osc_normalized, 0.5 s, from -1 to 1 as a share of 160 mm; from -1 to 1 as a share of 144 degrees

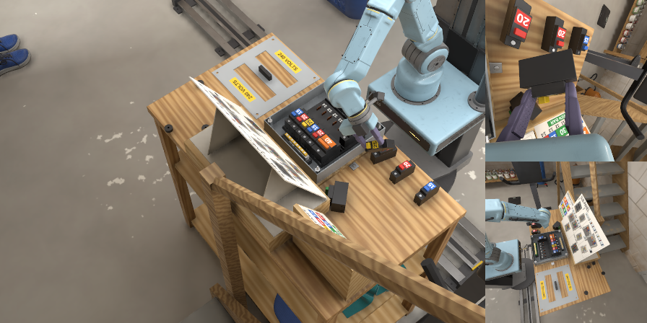R 447 191 168, -22 61 -76, -44 63 64, 43. Base. Camera 1255 812 1613, -27 -47 -84, -81 59 -6

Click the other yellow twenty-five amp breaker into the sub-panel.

[-0.155, -0.572, 0.044, 0.048, -0.207, 0.164, 0.07, 0.000, 0.000, 0.000]
